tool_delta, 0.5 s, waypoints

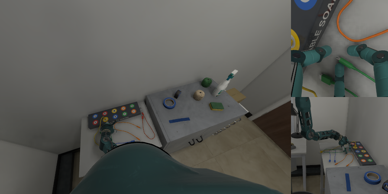R -293 839 309, -14 91 40, 30 42 -86, 33, tips 0 -25 152, 21 12 152, -22 13 153. Base. Camera 860, 0 79 61, 100 0 0

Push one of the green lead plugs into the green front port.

R505498489496501503501t500499500i500500500m499500501 B500500500
